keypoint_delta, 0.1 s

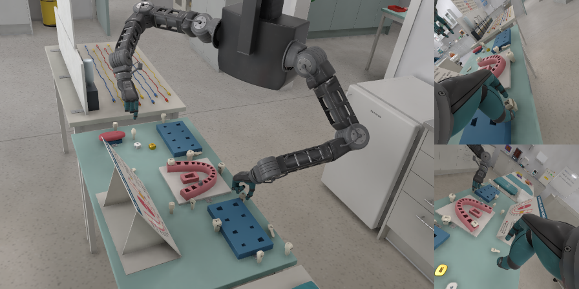R -274 842 1457, 0 100 0, 43 -1 -90, 29, tips 15 17 124, 15 77 125, 6 44 74, -10 40 66. L 199 1039 1226, 0 100 0, 73 0 -68, 20, tips 15 -23 124, 15 -71 125, 6 -43 74, -10 -40 66. Base. Camera 1082, 5 55 83, 100 -9 0

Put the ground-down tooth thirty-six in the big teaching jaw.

R500500500t500500500i500500500m500500500r500500499 L500500500496499503503499497t500495500i500505500m500500500r500500500
